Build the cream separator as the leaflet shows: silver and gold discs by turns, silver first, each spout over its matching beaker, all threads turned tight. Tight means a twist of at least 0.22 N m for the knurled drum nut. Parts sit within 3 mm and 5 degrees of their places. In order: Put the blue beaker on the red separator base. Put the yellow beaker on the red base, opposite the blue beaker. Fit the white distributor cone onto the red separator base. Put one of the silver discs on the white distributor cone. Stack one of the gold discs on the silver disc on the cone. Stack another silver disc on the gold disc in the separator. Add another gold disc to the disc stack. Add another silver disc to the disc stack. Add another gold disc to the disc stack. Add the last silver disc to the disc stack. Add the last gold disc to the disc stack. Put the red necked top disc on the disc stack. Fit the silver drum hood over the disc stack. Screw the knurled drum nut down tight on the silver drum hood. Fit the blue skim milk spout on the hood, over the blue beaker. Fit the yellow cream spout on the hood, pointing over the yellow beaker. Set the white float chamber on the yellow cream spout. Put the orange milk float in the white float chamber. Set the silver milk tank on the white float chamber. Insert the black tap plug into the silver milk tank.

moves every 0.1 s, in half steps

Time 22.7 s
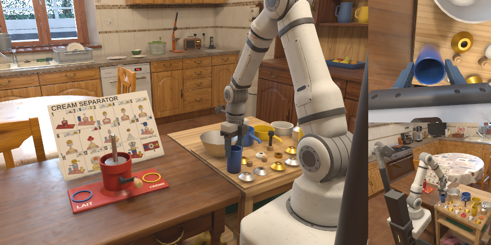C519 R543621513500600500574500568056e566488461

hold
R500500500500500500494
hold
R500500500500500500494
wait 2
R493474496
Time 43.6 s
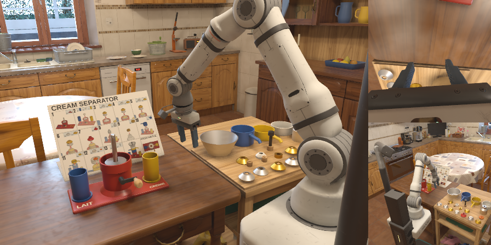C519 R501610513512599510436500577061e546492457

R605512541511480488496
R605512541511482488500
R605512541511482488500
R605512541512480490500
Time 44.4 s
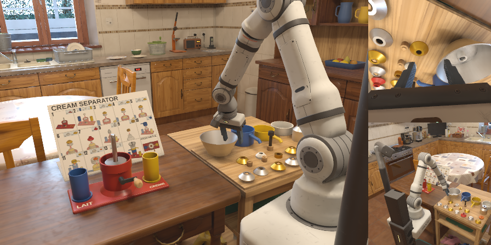C519 R547616531521593531416500555056e562489461

R603512541514482492500
R603516541514482492500
R594528540512482492500
R581538537511484495500
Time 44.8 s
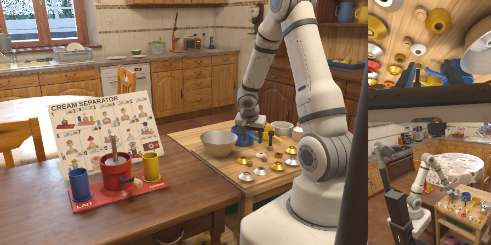C519 R568620539520589542410500543056e570490466

R558544527510490497500
R531544514506494498500
R510532506
R503516503
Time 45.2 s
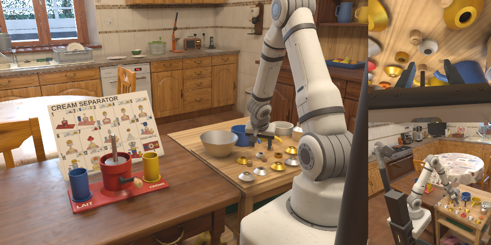C519 R576629542519587546408500539056e573494474

R501502502
hold
hold
hold
R501522496
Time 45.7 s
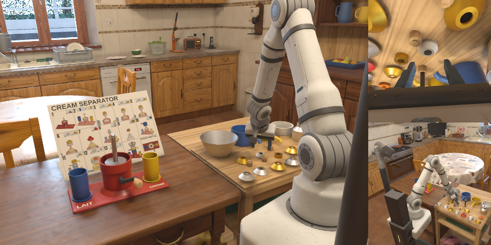C519 R576629543519587546408500539056e573494474

R502542493502500499500
R501548496
R500534500
R500518500
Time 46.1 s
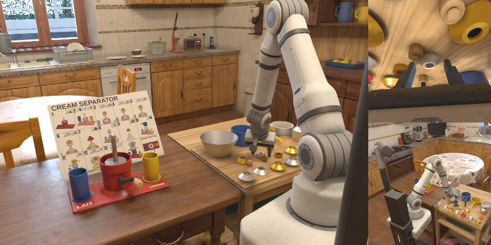C519 R577636542519586546408500539056e572499481

hold
hold
R500498500500500500492
hold
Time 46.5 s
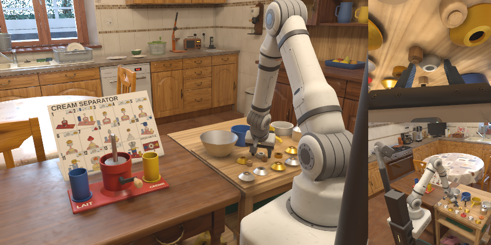C519 R577638542520586547408500539056e572500481

hold
hold
hold
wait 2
R500500500500500500492
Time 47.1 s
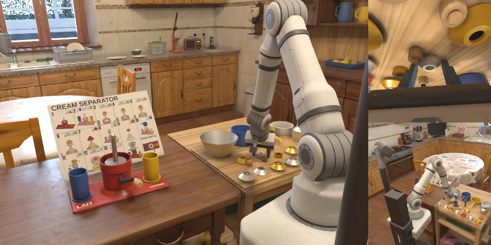C519 R577638542520586547408500539044e572500481

R500500500500500500492
R500500500500500500492
hold
R500500500500500500492
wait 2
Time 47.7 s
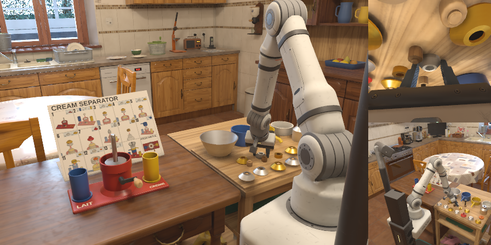C519 R577638542520586547408500539042e571500481

R499472498
R495446497
R471428485500502500500
R443430475500504500500
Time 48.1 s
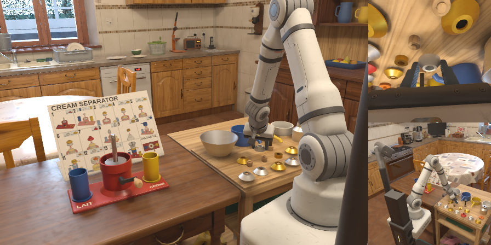C519 R573627540520586547408500539042e572494474

R417440463498506501500
R405456458498508501500
R399466458498508501500
R397470459500508500500
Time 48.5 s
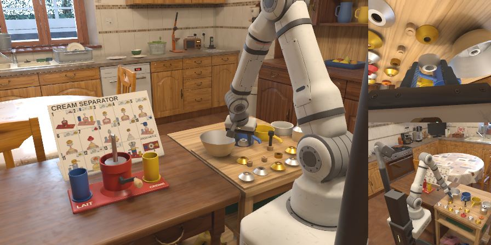C519 R553618532522586545410500544042e564489461

R396468457500508500500
R396468457500508500500
R397468459499508502500
R397468459499506502500
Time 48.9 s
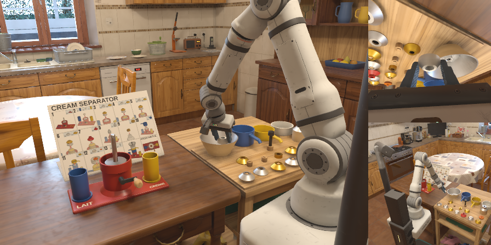C519 R532611523525586544413500549042e556488454

R399468458500506500500
R397468459500508500500
R397468459500508500500
R397468459499508502500
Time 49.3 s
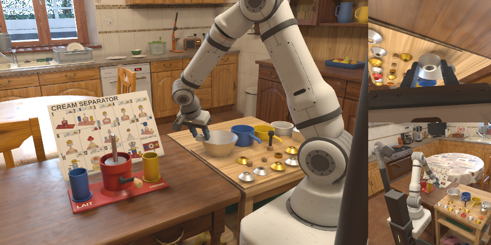C519 R513605516527586543415500553042e548488448

R399468458500508500500
R397468459500508500500
R397468459500506500500
R397468459501506502500
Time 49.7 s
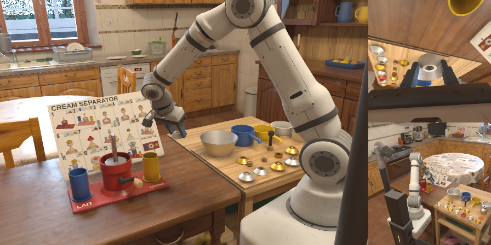C519 R491598507529586542418500557042e539492445

R399468458501508502500
R397468459498508501500
R397468459498508501500
R397468459500506500500
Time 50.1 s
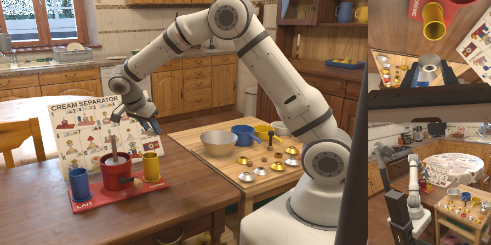C519 R467591498531586539422500562042e528498442

R399466458501506502500
R399468458501508502500
R404470463500508500500
R411476465500506500500
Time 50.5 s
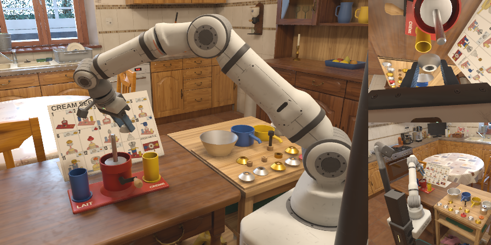C519 R449585490533586538425500566042e515508440

R432488473500504500500
R458502483
R481508493
R493504498
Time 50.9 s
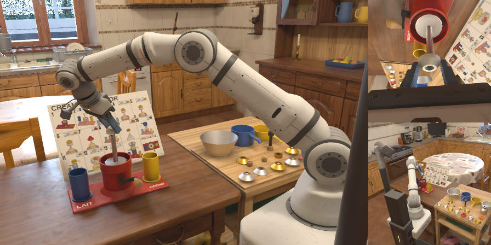C519 R439585486534586537426500567042e508516439

hold
hold
R499504502
R497508505
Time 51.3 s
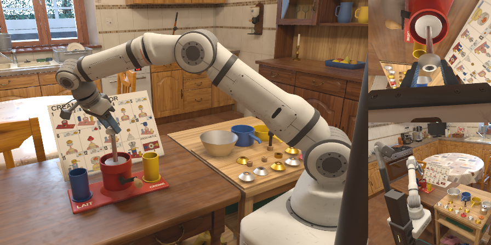C519 R439585486534586537426500567042e507517439

R499512504
R501514502
R500516500
R499518498
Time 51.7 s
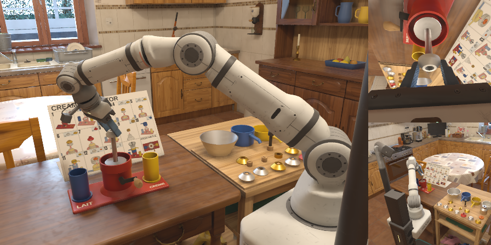C519 R439588487534586537426500567042e507518440

R500528500
R500538500
R500552500
R500560500
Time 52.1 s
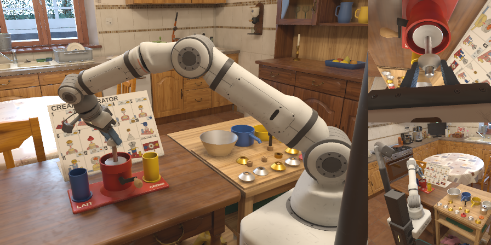C519 R438597487534586537426500567042e505520440

R500564500
R500560500
R500552500
R500540500
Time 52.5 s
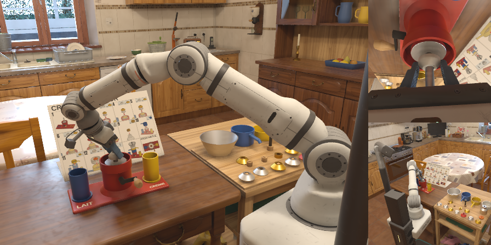C519 R438609487534586537426500567042e503524441

R500524500
R500514500
hold
hold
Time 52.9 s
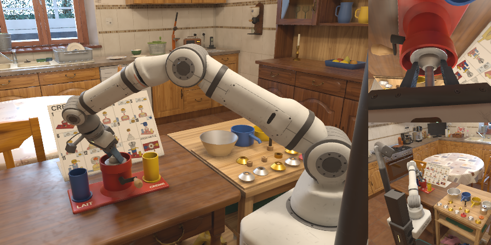C519 R438612487534586537426500567042e502525441

hold
R500500500500502500511
hold
hold
hold
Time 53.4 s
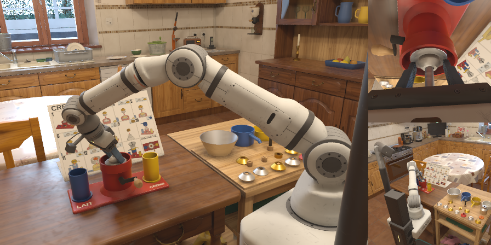C519 R438612487534586537427500568053e502526441

hold
hold
R502484499
R502456499
R510424499
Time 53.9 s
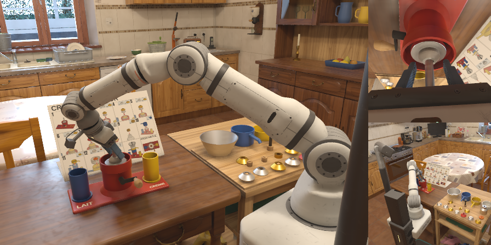C519 R439606487534586537427500568053e503524441

R521402500
R545400504
R571414507
R594440509500502500500
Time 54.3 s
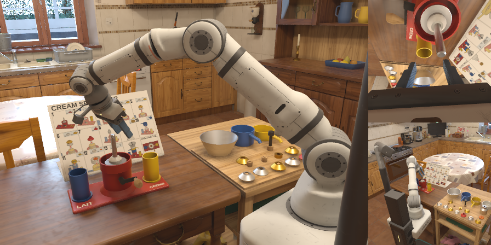C519 R449588488534587537427499568053e513511440

R608468509500504500500
R615496511500504500515
R617514510
R615526511499502498500
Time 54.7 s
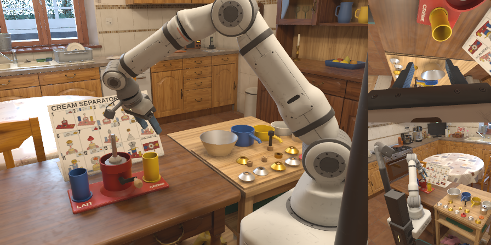C519 R470587490534587537428499569062e529496439

R613536510499504498500
R608544509
R607546509
R607548509500502500500
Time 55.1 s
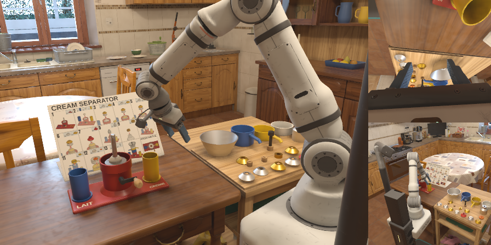C519 R496596492535587536429500570068e541489439

R607550511500504500500
R607552509
R605552510500502500500
R605552510502502499500
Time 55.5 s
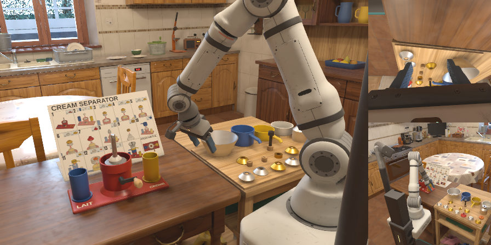C519 R518607494535587535431499572068e548486440

R605552510502504499500
R605552510
R605552510
R602550508500502500500
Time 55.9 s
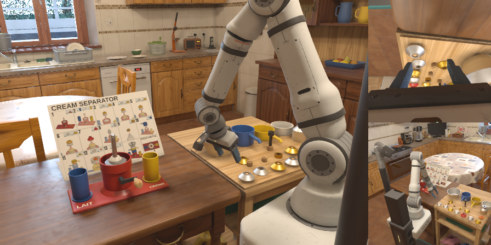C519 R537617496536587535432499573068e552486445

R596548508
R577544507500502500500
R549542505
R523530502
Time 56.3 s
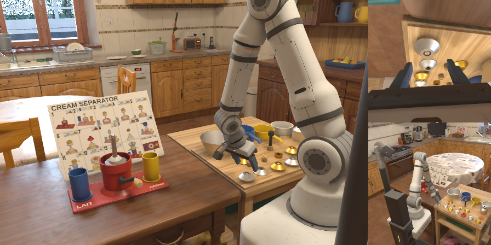C519 R553627497536587534433499574068e553488452

R507514502
hold
hold
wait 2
R501522498499500498500
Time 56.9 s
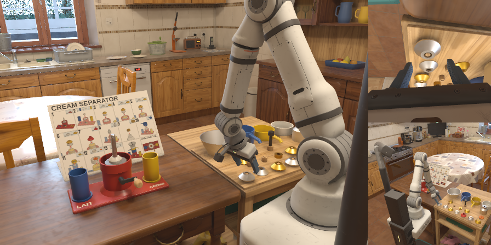C519 R554628497536587534433499574068e552489454

R501542496
R499546496
R499532498
R501516498
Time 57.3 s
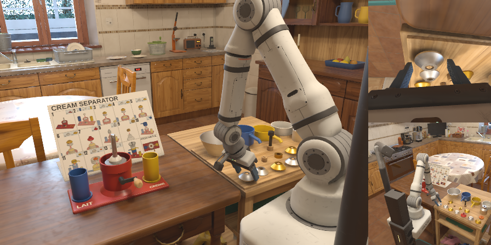C519 R554636496537586534433500574068e546494460

R500506500
hold
R500500500500500500492
hold
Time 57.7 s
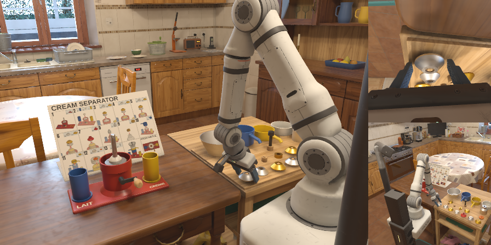C519 R554637496537586534433500574066e545495461

hold
R500500500500500500492
hold
R500500500500500500492
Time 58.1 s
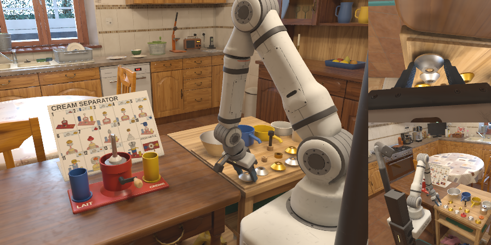C519 R554637496537586534433500574055e545495461

hold
hold
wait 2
R496472499
R485444500
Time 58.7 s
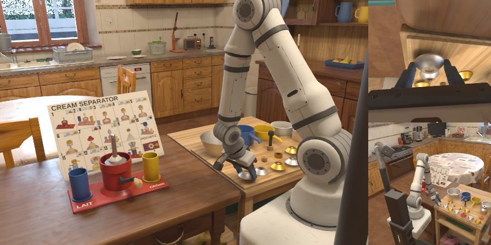C519 R553634496537586534433500574055e546494460

R453434495
R419442492
R395450490
R391452489
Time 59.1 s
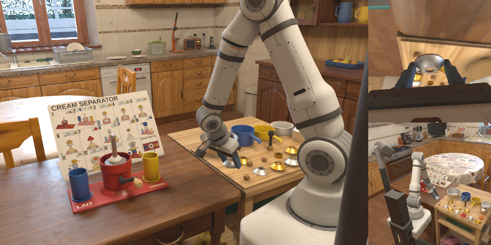C519 R536622495537586534433500574055e548488448

R391454489
R391454489
R392454491
R392454491
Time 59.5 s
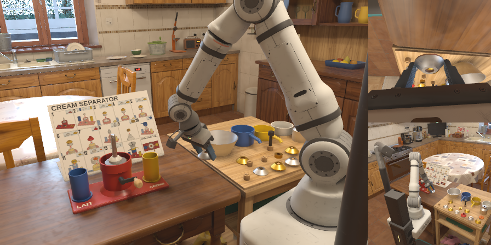C519 R513612493537586534433500574055e544489443

R392454491
R392454491
R392456491
R392454491
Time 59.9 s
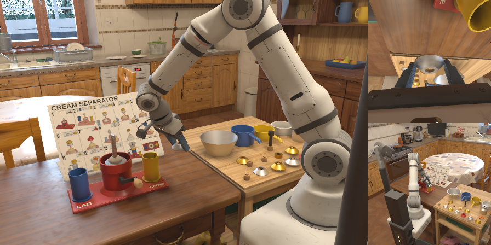C519 R491603491537586534433500574055e536492441

R391454489
R392454491
R392454491
R392454491
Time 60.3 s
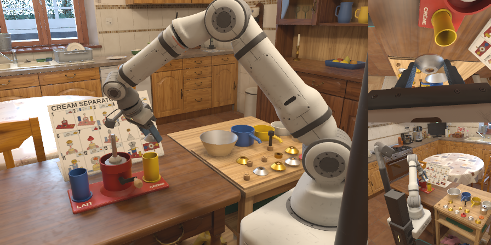C519 R471594489538586534433500574055e526499440

R392454491
R392456491
R395462490
R404472492
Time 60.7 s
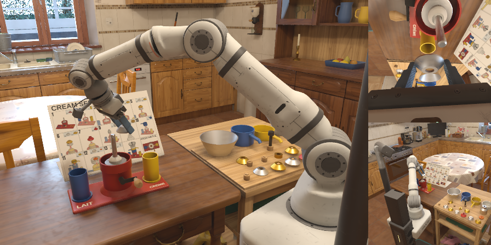C519 R446584487538586534433500574055e513510440

R430494495
R458514499
R482516501
R494506500
